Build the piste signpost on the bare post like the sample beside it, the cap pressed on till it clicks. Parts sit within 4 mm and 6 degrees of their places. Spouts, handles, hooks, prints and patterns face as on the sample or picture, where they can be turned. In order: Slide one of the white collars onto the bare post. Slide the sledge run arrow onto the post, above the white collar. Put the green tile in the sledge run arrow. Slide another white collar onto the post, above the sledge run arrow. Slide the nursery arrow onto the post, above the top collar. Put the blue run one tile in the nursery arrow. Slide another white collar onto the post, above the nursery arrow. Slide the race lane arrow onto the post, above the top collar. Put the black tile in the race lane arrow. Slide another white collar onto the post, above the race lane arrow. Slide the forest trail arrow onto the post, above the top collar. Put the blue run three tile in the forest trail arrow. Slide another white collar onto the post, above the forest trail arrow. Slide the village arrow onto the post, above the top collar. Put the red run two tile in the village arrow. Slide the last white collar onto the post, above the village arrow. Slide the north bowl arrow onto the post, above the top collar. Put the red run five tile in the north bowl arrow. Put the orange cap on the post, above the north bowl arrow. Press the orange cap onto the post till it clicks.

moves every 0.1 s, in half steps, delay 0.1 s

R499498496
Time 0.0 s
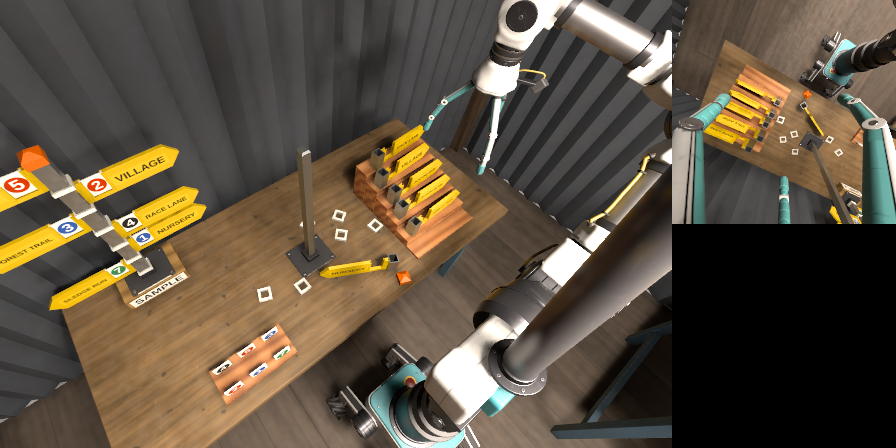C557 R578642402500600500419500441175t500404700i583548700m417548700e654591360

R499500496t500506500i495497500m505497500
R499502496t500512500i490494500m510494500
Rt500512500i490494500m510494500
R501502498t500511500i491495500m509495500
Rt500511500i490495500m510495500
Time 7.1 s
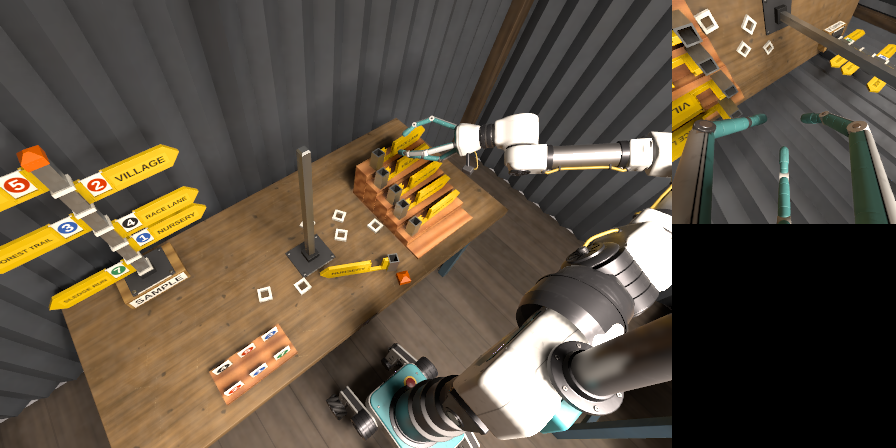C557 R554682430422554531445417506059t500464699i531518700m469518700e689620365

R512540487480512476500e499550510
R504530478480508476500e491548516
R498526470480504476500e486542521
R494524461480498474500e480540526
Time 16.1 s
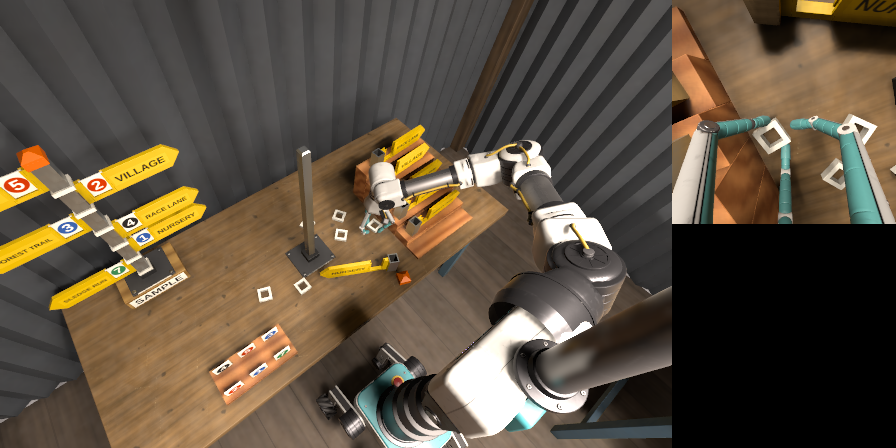C557 R537769419500600500403500526037t500470699i515509697m477516699e619658398

R466378486500502500500
R459364482m506489497e494446515
R459358476e492442514
R458354472499504498500e490438514
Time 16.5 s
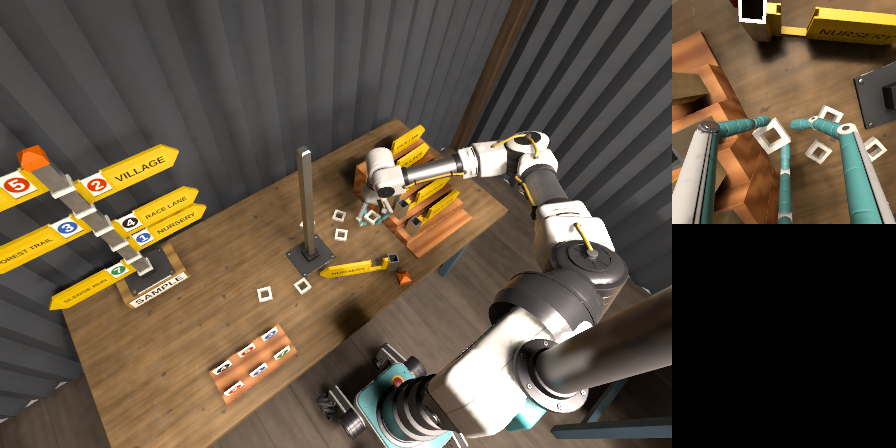C557 R532750417499600500404499527038t500470699i515509697m477516699e618650400

R462354466
R464354465499504498500
R465352463498504499500
R467352464
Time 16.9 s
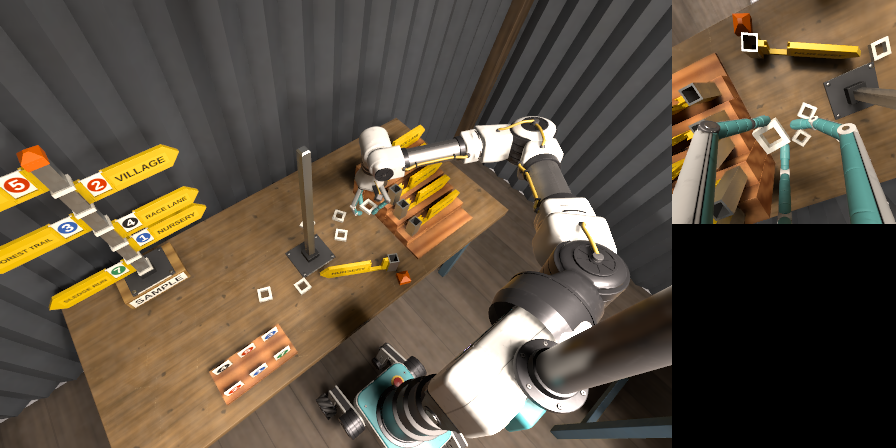C557 R526728412500600500404500529038t500470699i515509697m476516699e616641402

R467352462500504500500e481438507
R467354462500504500500
R465354461501504498500
R465354461499504498500
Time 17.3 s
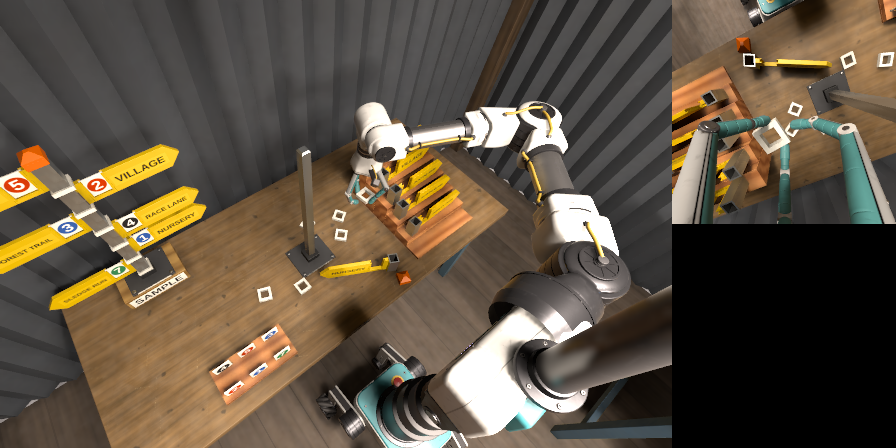C557 R521705407500600500405500531038t500470699i515509697m476516699e613632403

R463354463499504498500m506489498
R461354462500504500500e459430499
R457356461500504500500
R455356460500504500500
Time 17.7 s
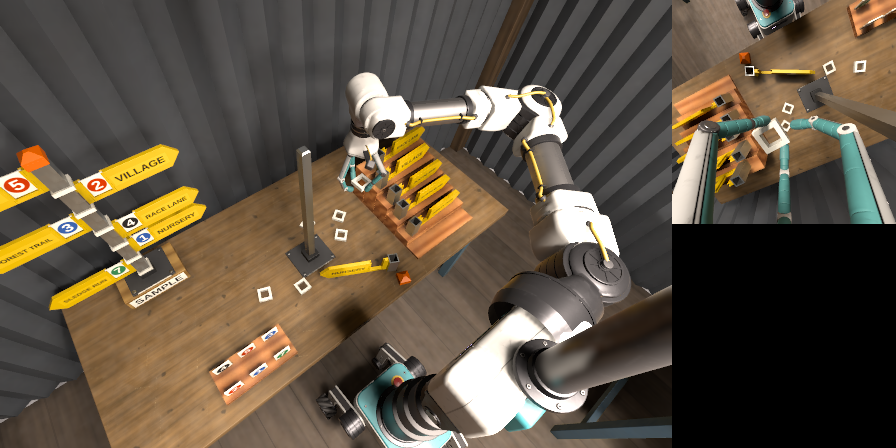C557 R515683401500600500406500533038t500470699i515509697m475515699e606621403

R451358461500504500500
R448360463500504500500e440414483
R442362463500504500500e439400474
R438362462500504500500e435388465
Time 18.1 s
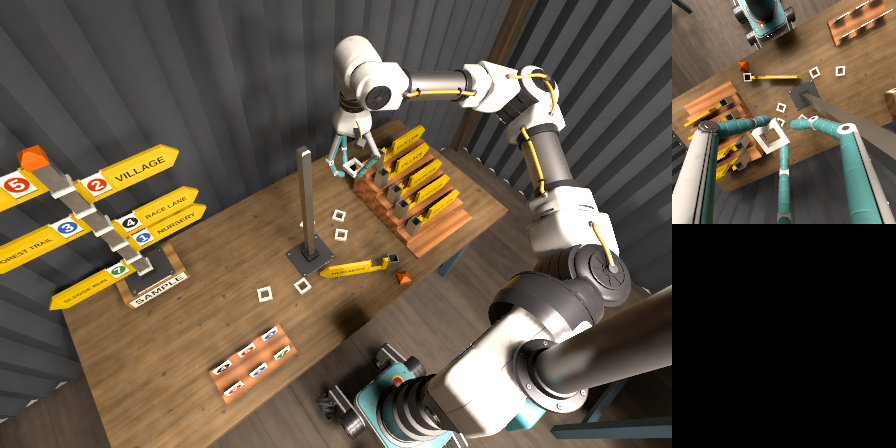C557 R507661396500600500406500535038t500470699i515509697m475515699e596608401

R429366463500504500500e429386455
R420372465500506500500e420398451
R409384468e411400440
R400398470502504501500e401420437
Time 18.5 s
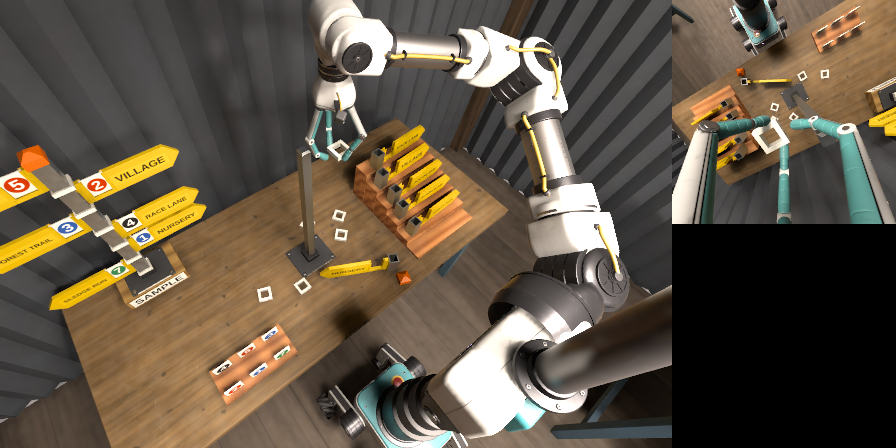C557 R495641391500600499407501537038t500470699i515509697m475515699e584591393

R400426478e402446443
R407456484502502501500e409474454
R430488491
R455506496
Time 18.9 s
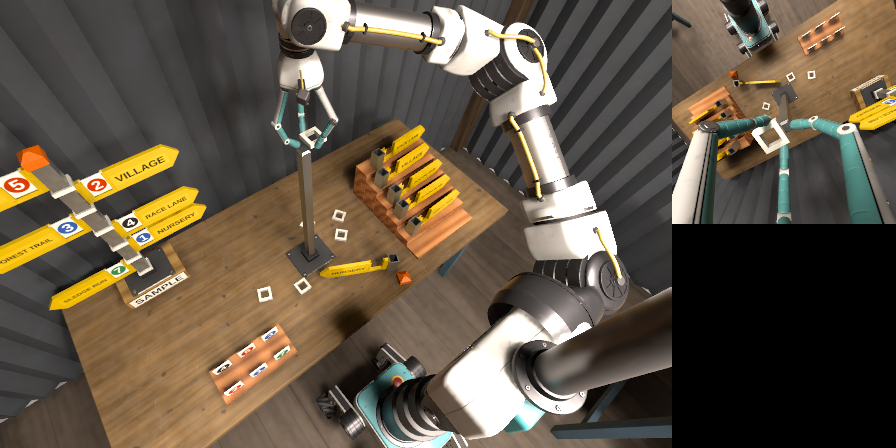C557 R480632388500600500408501538038t500470699i515509697m475515699e569584385

R478512496
hold
hold
hold
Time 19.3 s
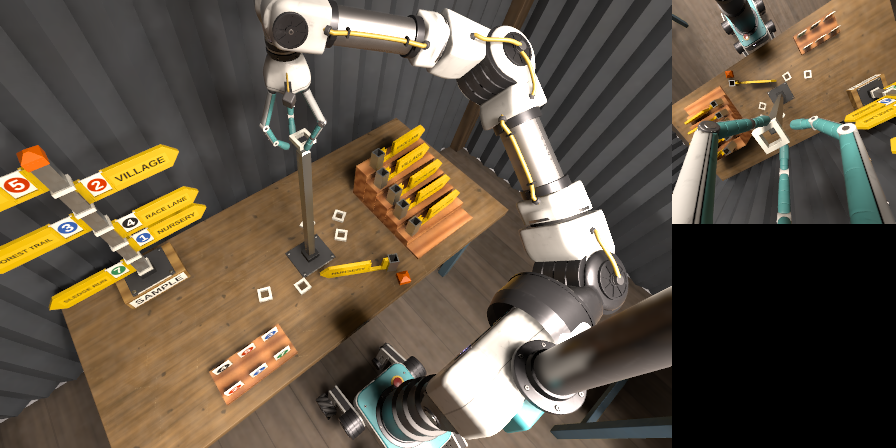C557 R478634388500600500408500539038t500470699i515509697m475515699e566585384

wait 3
R499508496500502500500
R499518496500504500500
R499528496
R499532496
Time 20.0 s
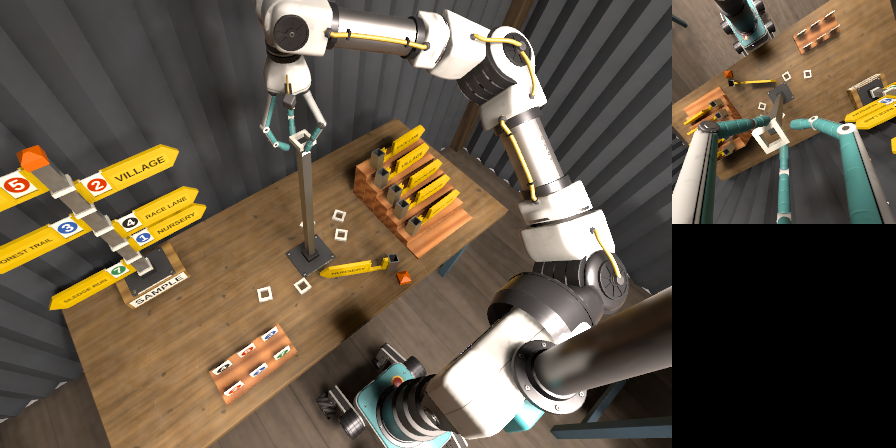C557 R478636388500600500408500540038t500470699i515509697m475515699e567586385

R499534496
R499536496502500499500
R497544495504500495500
R495558495507500491500e487518503
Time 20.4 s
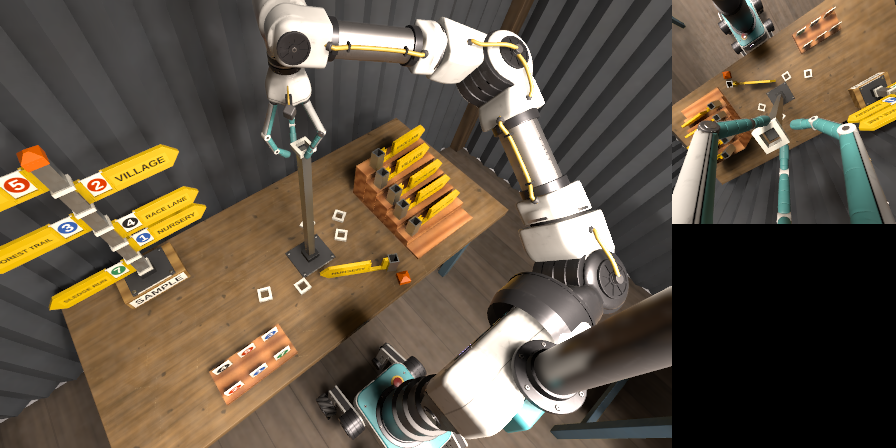C557 R478641388500600500408500540038t500470699i515509697m475515699e567589387

R494580492510500488500e477524502
R494602492513500483500e467530499
R494618492516500480500e455540498
R492628492517500478500e450544494
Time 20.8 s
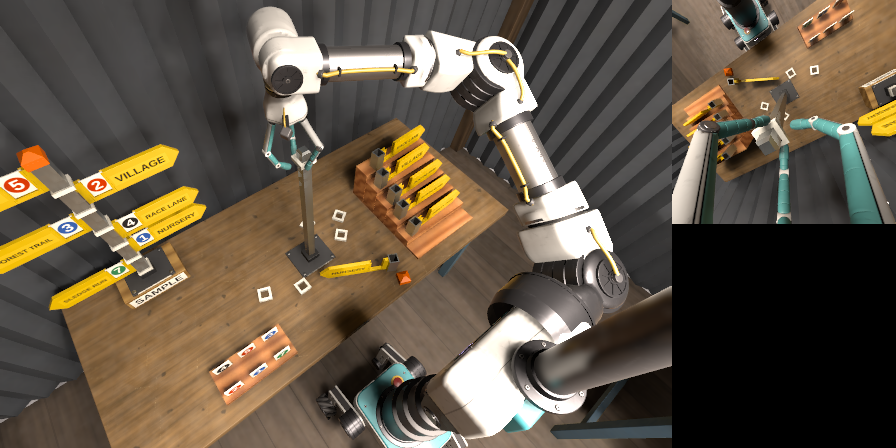C557 R478654388507600505409505540038t500470699i515509697m475515699e563593386

R494632492516500482500
R496634493
R500634494
R499634496
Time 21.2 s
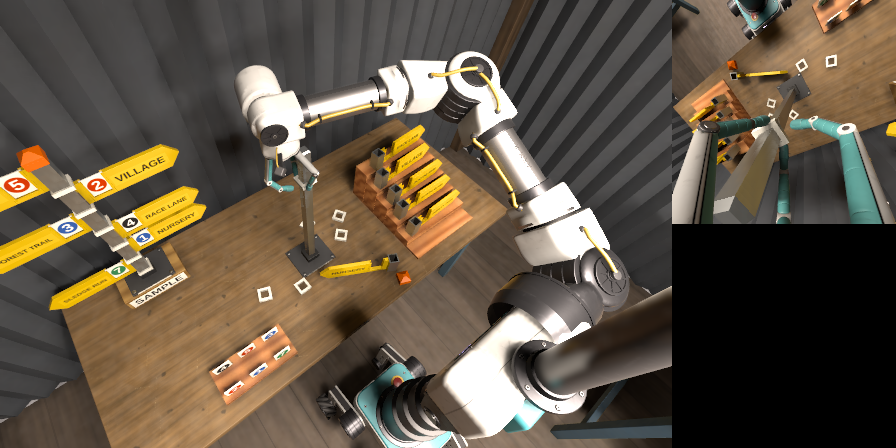C557 R477675388517598512409510541038t500470699i515509697m475514699e557601387

R499634496e491566516
R499634496
R499634496
R499634496m508490497
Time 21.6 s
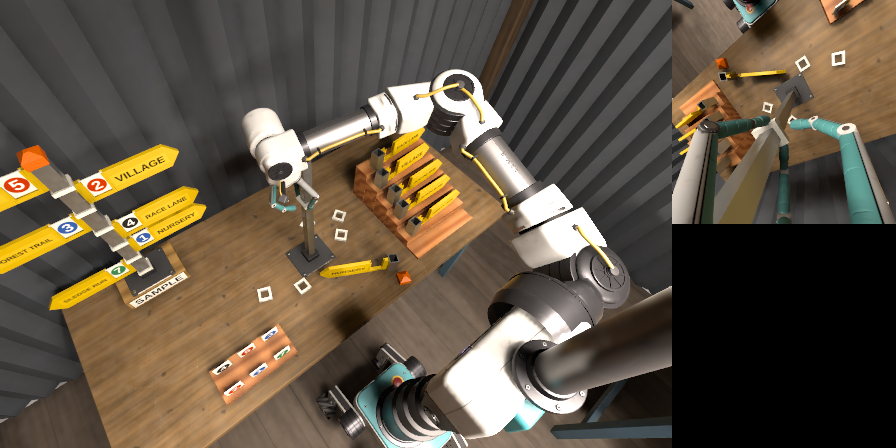C557 R477696388517598513409510541038t500470699i515509697m475514699e555611389

R499634496e482572503
R499634496
R499632496
R499634496
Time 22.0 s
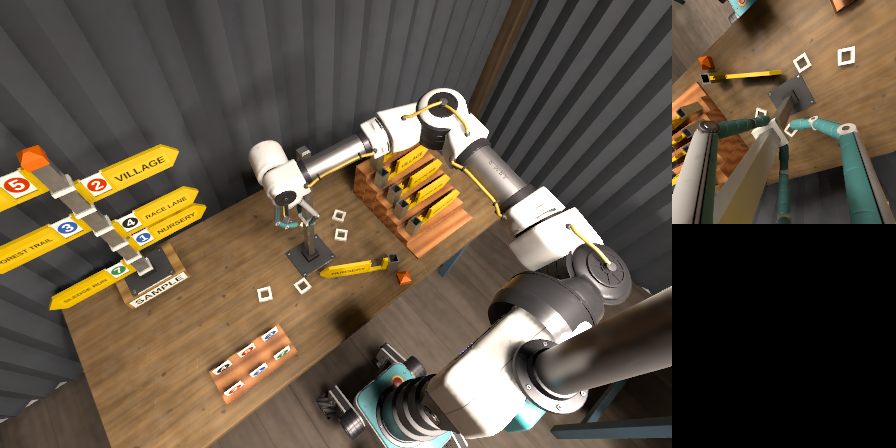C557 R477717388517598513409511541038t500469699i515509697m475514699e553622389

R499634498e481580493
R499634498e480578488
R499632498
R499630496
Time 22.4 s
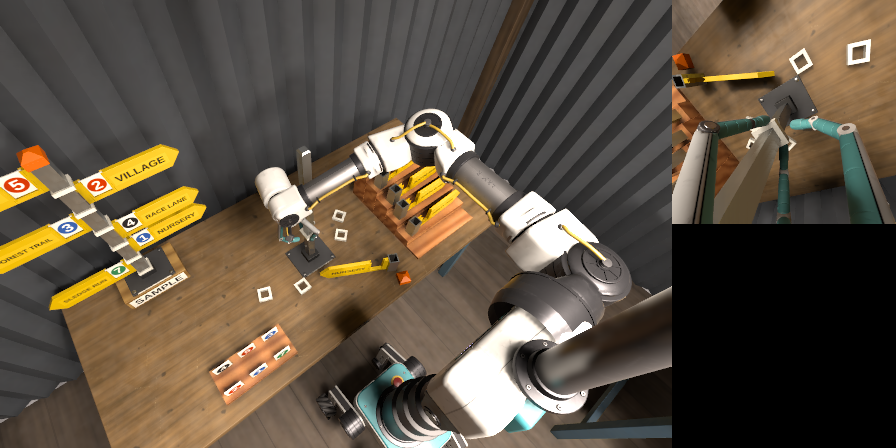C557 R477738388517598512409511541038t500469699i515509697m475514699e550635388

R499620496
R499606496
R499582498
R499562498e488540484
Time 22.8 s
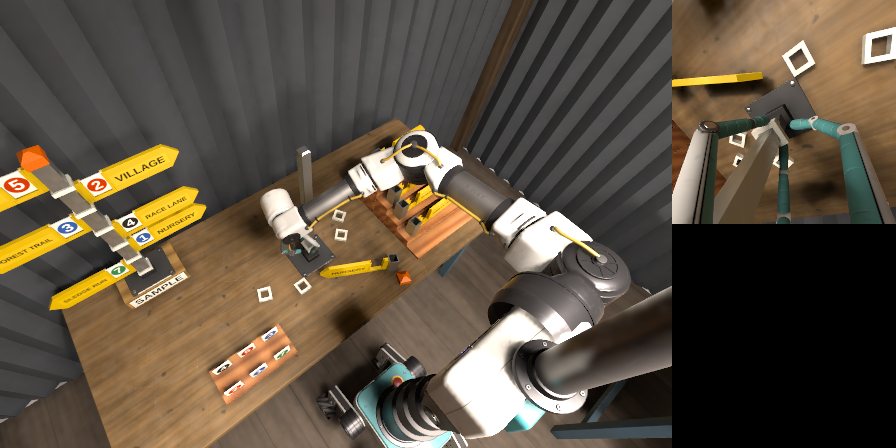C557 R477757388517598512409511541039t500469699i515509697m475514699e547646385

R499544498
R499530498
R501518496t500508499m509491497
hold
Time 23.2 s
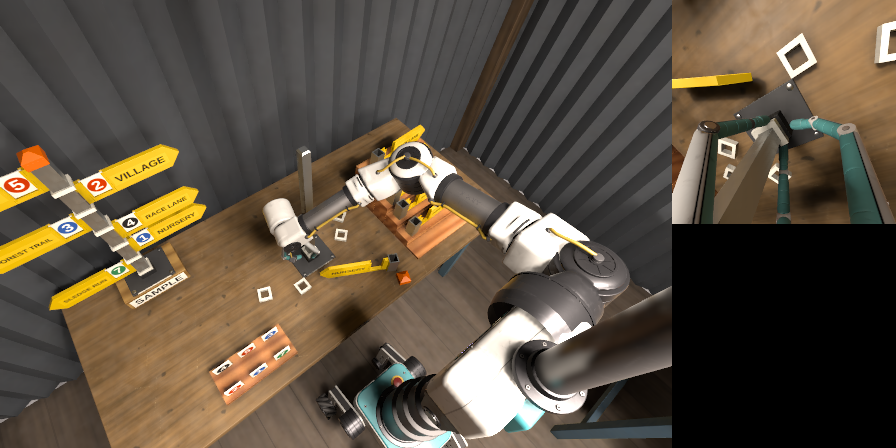C557 R477765388517598513409510541039t500469699i515509697m475514699e546650383

hold
R499498498
hold
hold
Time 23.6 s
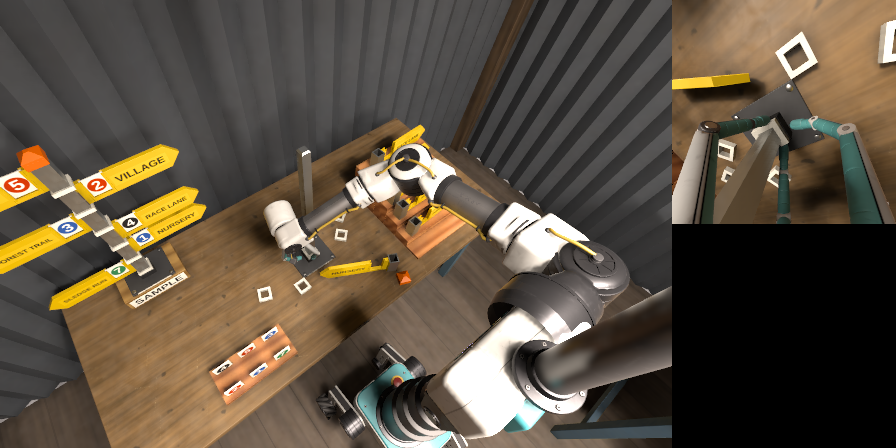C557 R477765388517598513409510541039t500469700i515509697m475514699e546650383

Rt500506499m507493498
Rt500502499m502498499
Rt500499500m499500500
Rt500499500i501501500m499501500
Rt500498500i502501500m498501500
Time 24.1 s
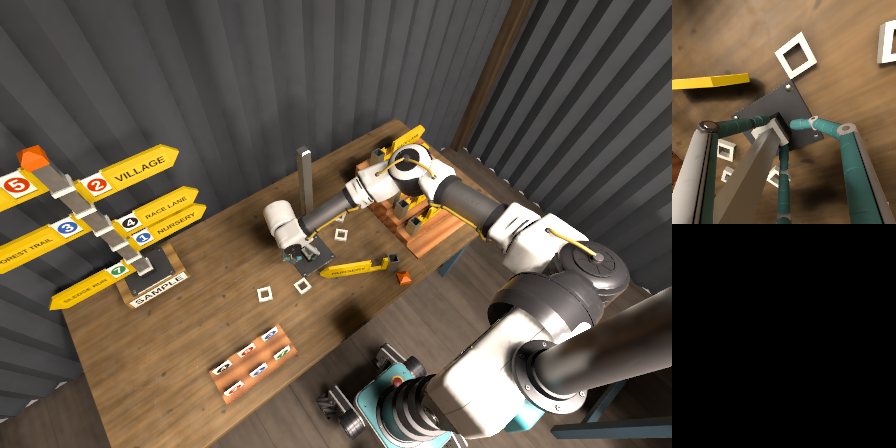C557 R477765388517598513409510541040t500468700i515509697m474515699e546650383

Rt500498500i503502500m498501500
Rt500495500i508504501m495502500
Rt500496500i512507502m496502500
Rt500499500i511506502
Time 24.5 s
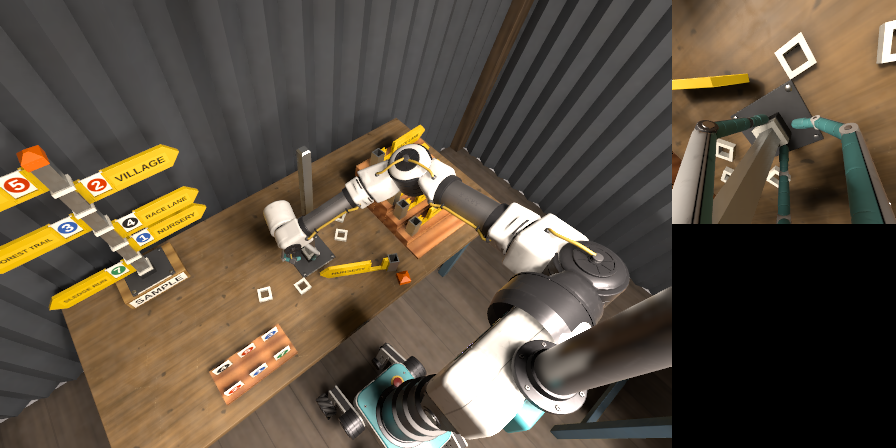C557 R477765388517598513409510541050t500464700i521512697m470517699e546650383

Ri507505501
Ri503502501
hold
R501494498i501501500
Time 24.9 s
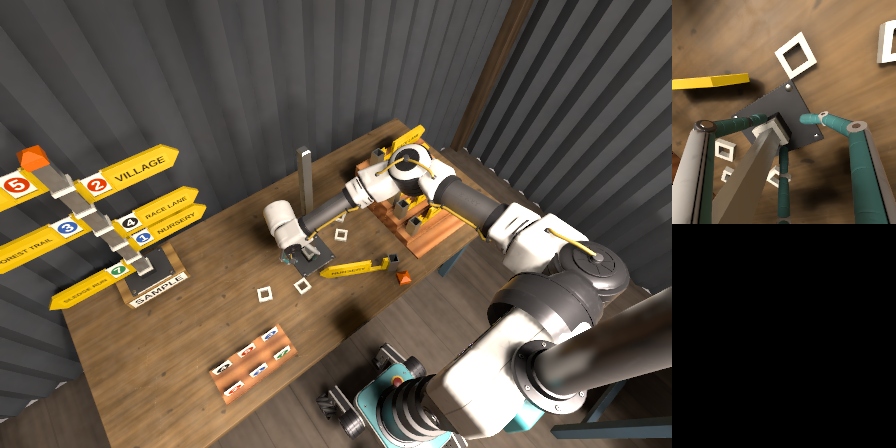C557 R477765388517598513409510541058t500464700i530518699m469518699e546650383

R501480498i501500500
R499464496
R492446492501500498500
R481436480503500497500
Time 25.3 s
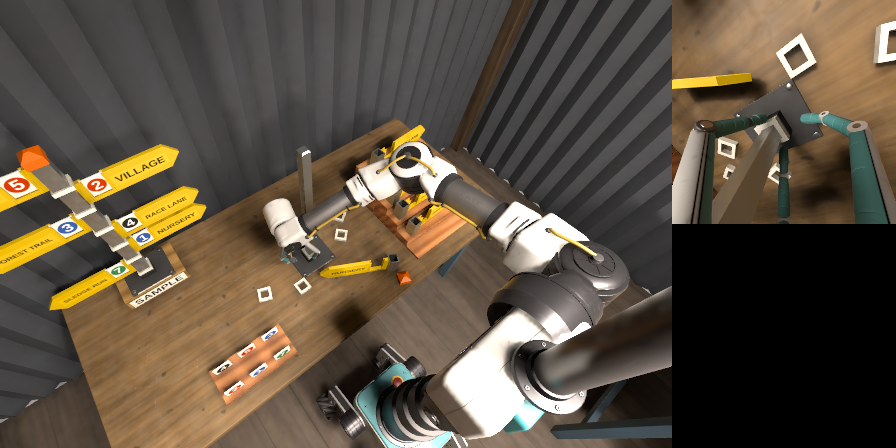C557 R477761388517598513409510541059t500464700i531518699m469518699e547648384

R457436455505500497500e457470475
R433446427505500497500t500503500i498499500m502499500e434478452
R425462404505500495500t500509500i493496500m507496500
R428476393505500495500t500502500i498499500m502499500
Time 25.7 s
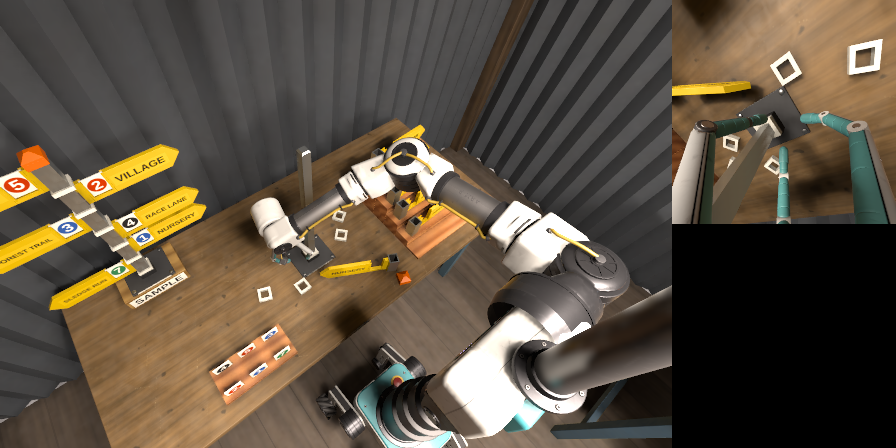C557 R469753379518597515409511541053t500468700i529516699m471516699e539644379

R457486394505500497500t500506499i492496499m508496499
R491488408505498497500t500504500i497499500m503499500
R537480436504498499500i496498500m504498500e509478513
R577472461504498499500t500501500i498499500e538462544
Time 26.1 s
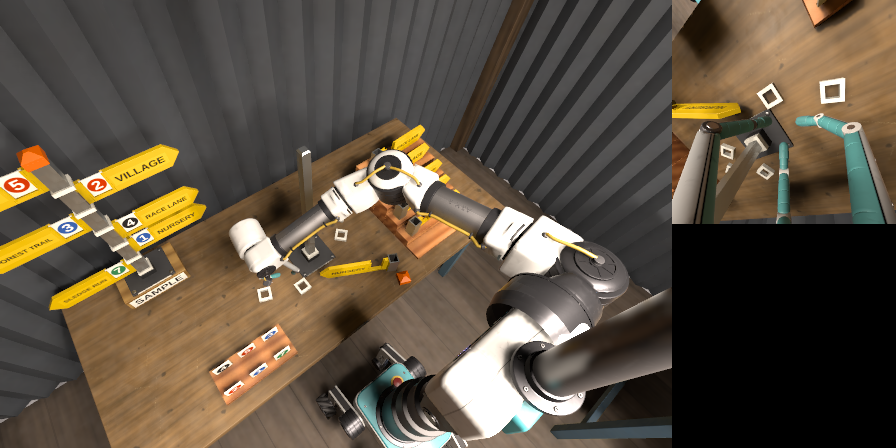C557 R465751365520596518409511541041t500474699i523514699m476514699e533644373

R610464493t500506498i492495498m508495498e569452571
R630460518502500499500t500501500i499499500m501500500e589450581
R637458538t500505499i495497499m505497499e603450583
R638458549501500498500t500497501i504502501m497502501e615450580
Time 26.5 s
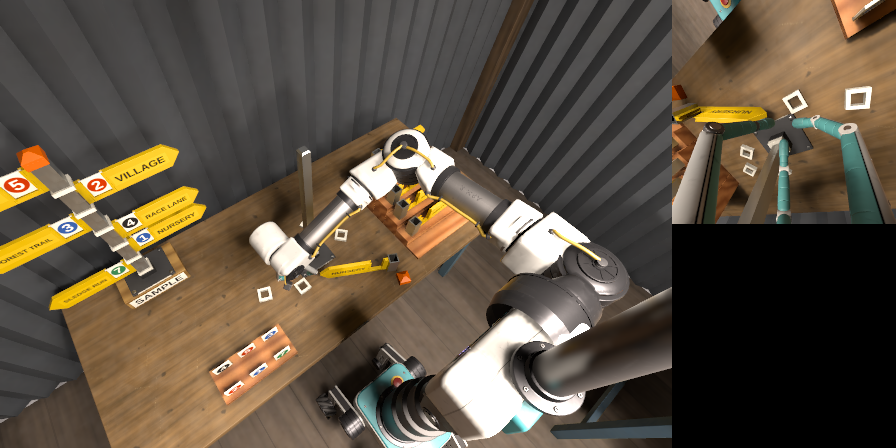C557 R483745366520596520409510541033t500477699i519511699m480512698e545635385

R635458559e621452573
R633458567500498500500e629454567
R629458572e633456558
R624458576498498501500e642460550
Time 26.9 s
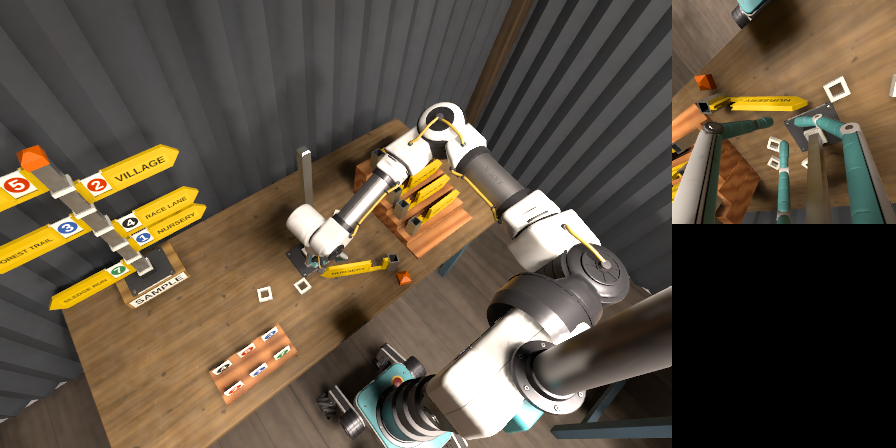C557 R504739376519596520409510540038t500475699i522512699m479513699e565628396

R623460580497500503500e648460542
R621460586495498505500e657470534
R620462590495498505500e663474525
R617462593494498507500e669478512
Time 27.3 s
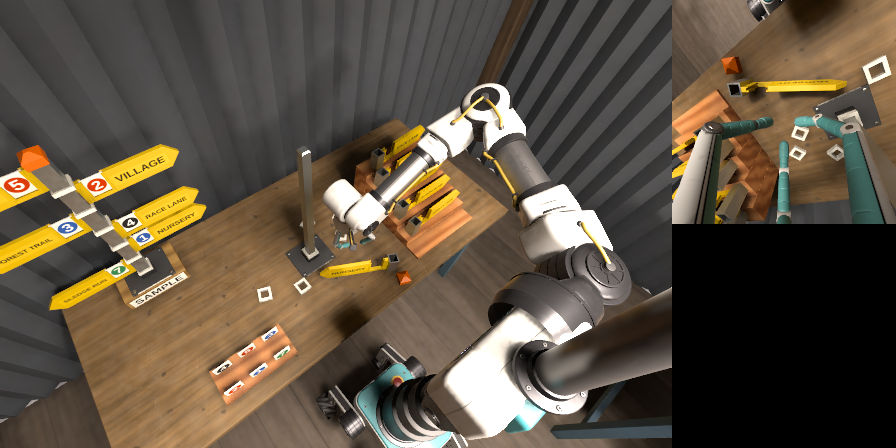C557 R523733390516597518408508539038t500475699i522513699m479513699e589622402

R614462597494500507500
R611462600492500508500
R611468600492500508500
R608470605489498509500
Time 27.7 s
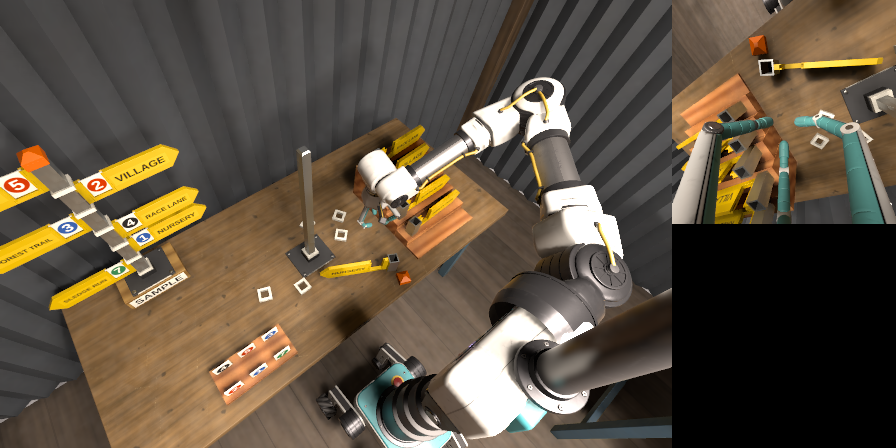C557 R540728405512598513408506538038t500475699i522513699m479513699e615620402

R604470610489498509500e638500466
R601470614489498511500e622500464
R598472617488498513500e606504463
R595476620488498513500e584506468
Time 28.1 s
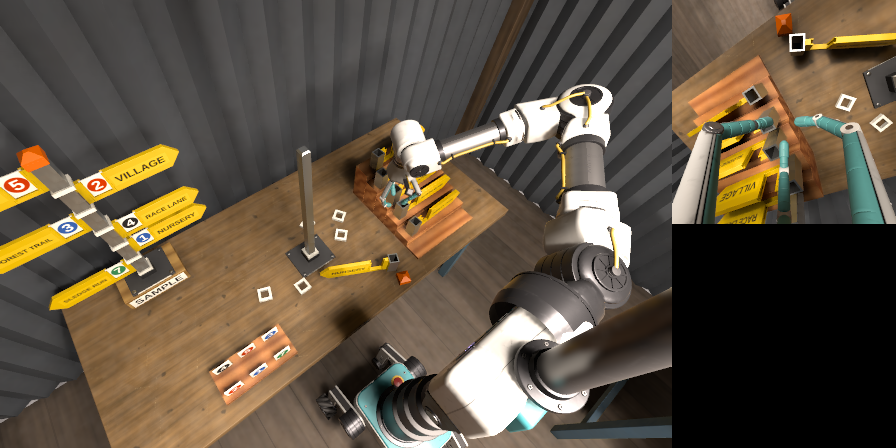C557 R556724422506600507407503537038t500475699i522513699m479513699e636620397

R593482622488498513500
R584488621488500513500
R572500612489500511500
R558508597491500510500
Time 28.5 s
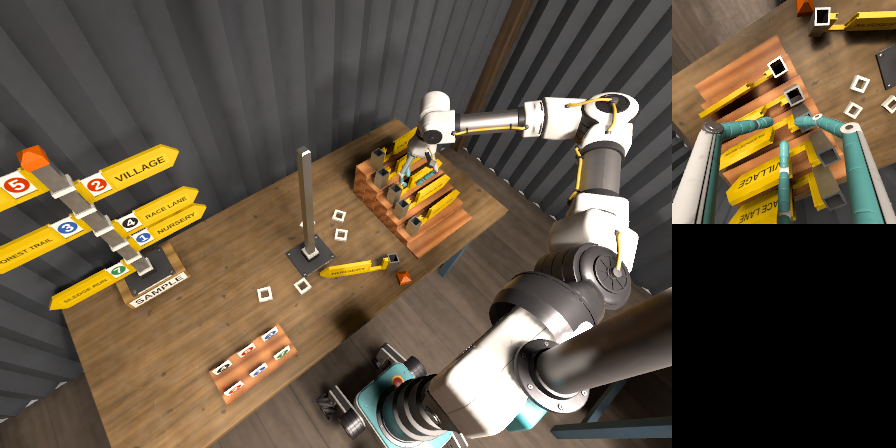C557 R569722441498600500407498536038t500475699i522513699m479513699e644621393

R539516569494500507500
R523518544496500505500
R511514520
hold
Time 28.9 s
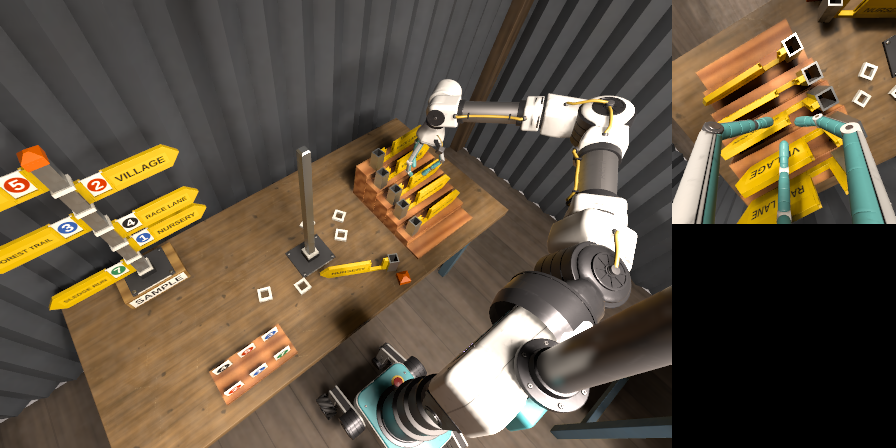C557 R574725450494600496407496536038t500475699i522513699m479513699e643623394

hold
hold
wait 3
R501512498
R501528498
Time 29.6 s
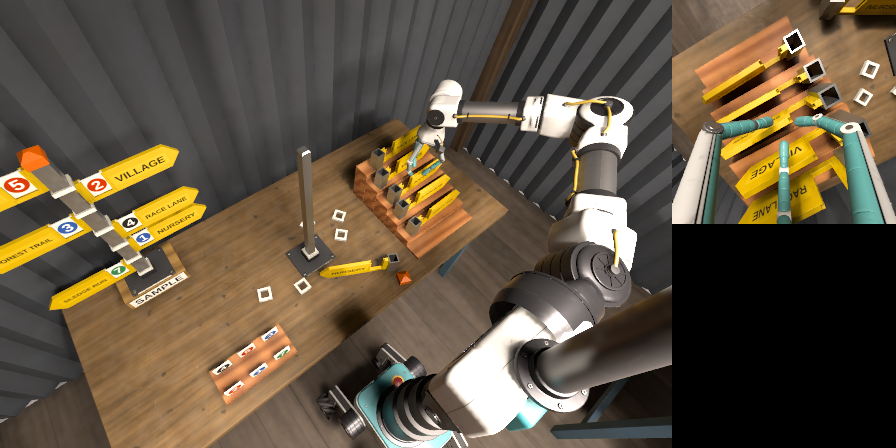C557 R574726451494600496407496537038t500475699i522513699m479513699e643624394

R501544498e483514510
R499552498500498500500t500502500i498499500m501499500e481512509
R499548496t500504500i497498500m503498500
R499538496t500504500
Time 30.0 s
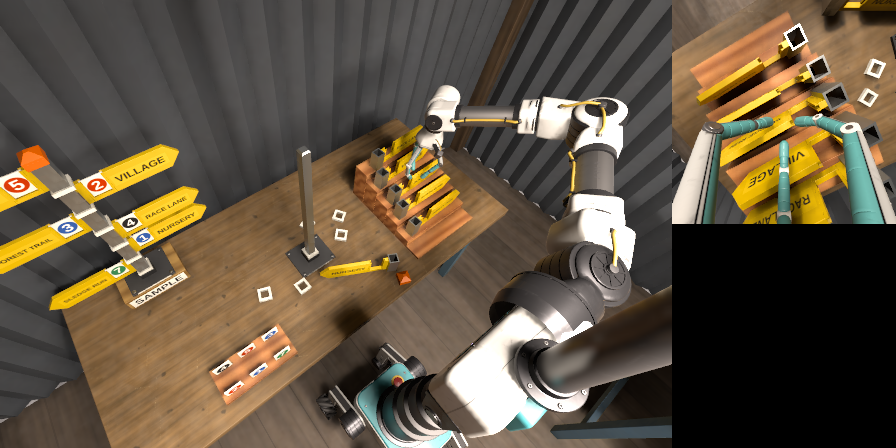C557 R574733451495600496407496536036t500476699i521512699m479512699e641625395

R501522496t500504500i497498500m503498500
Rt500504500i500501500m503498500
R501502498t500504500
Rt500504500m503498500
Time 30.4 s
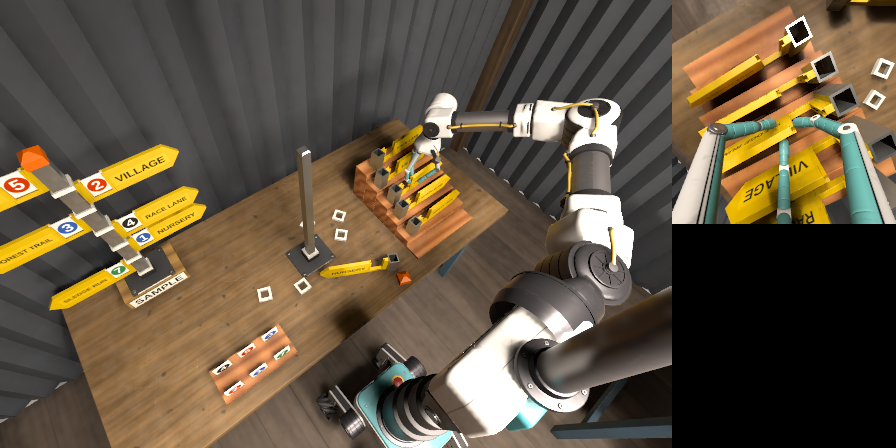C557 R574737451494600496407496536028t500481699i519511699m483510699e640626395

Rt500504500m503498500
Rt500504500
Rt500504500i501500500m503498500
Rt500504500m503498500
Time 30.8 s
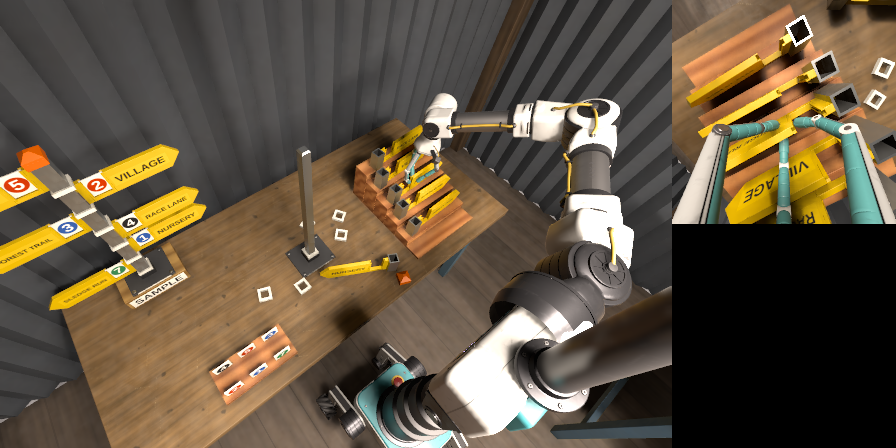C557 R574737451494600496407496536022t500487699i520512699m487508699e640626396

Rt500505500
Rt500499500m499501500
Rt500506497i491495497m508495497
Rt500513495i482490494m517490493
Rt500519492i476486491m523486489
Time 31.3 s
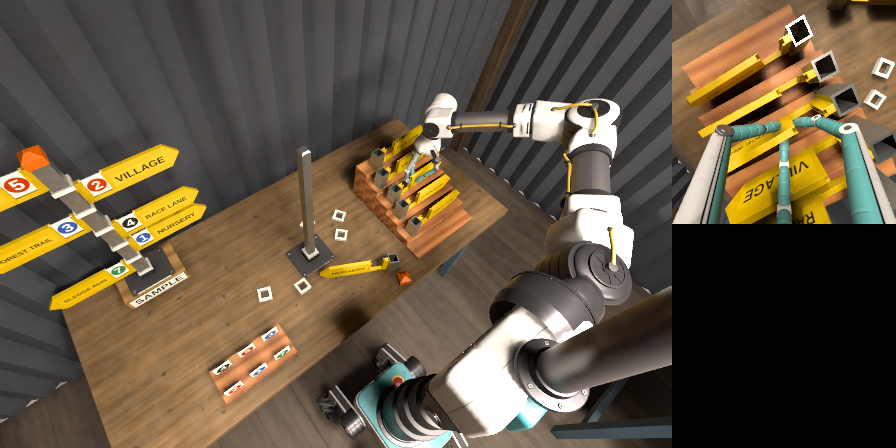C557 R574737451494600496407496536017t500490698i518511698m489507699e640626396

Rt500515495i482489494m518489492
Rt500511496i487492496m515491494
hold
Rm514490494
hold
R499488496
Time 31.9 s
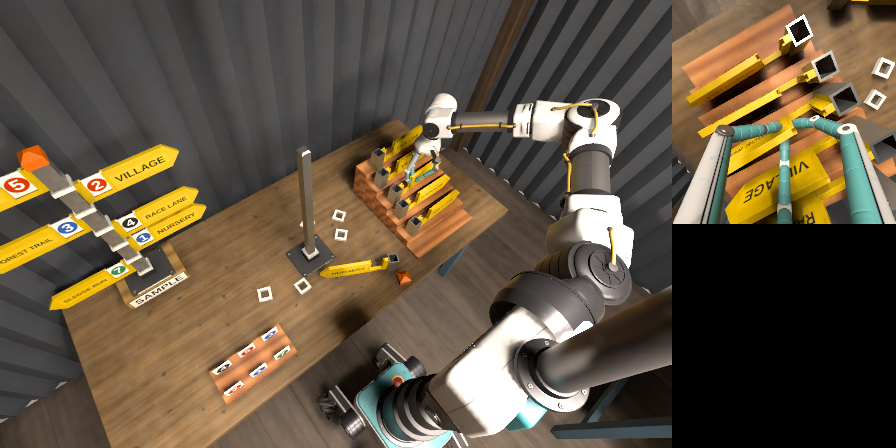C557 R574737451494600496407496536016t500490698i518510698m490507698e640626396

R499472496
R497452495
R496432493500498500500
R484414483500490500500
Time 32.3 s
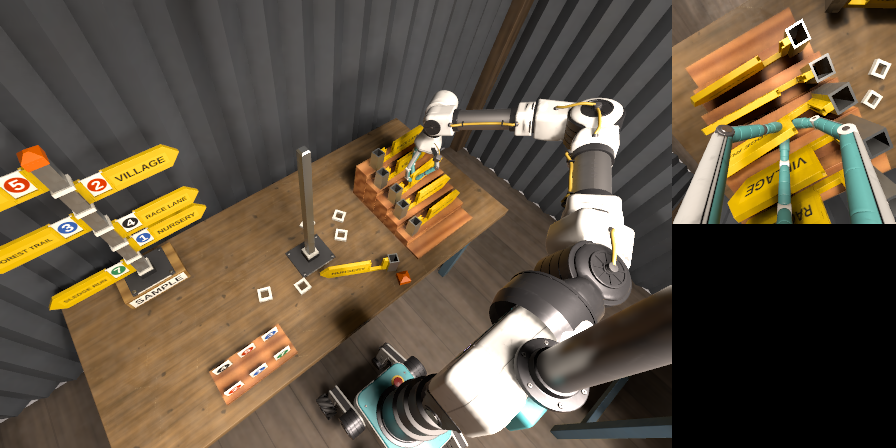C557 R574732451495600496407496536016t500490698i518510699m490507698e641625395

R466398467502478501500t500513496i484490494m516488493e506468493
R445388453502462499500t500515495i481488493m518486492
R430382445504448499500t500516494i479487492m521485490
R421380442504436499500t500517493
